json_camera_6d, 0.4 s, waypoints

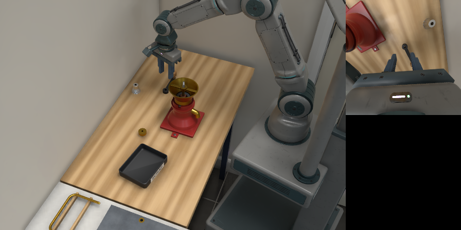R -25 -161 1643, -1 68 73, -73 -50 46, 38. Camera 1194, 0 -69 -73
{"arm": {"position": [-0.025, -0.161, 1.643], "rotation": [-0.680, 0.533, -0.503, -0.733, -0.501, 0.460], "gripper": 0.038}}

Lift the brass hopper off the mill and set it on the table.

{"arm": {"position": [-0.013, -0.191, 1.564], "rotation": [-0.925, 0.276, -0.260, -0.379, -0.674, 0.634], "gripper": 0.038}}
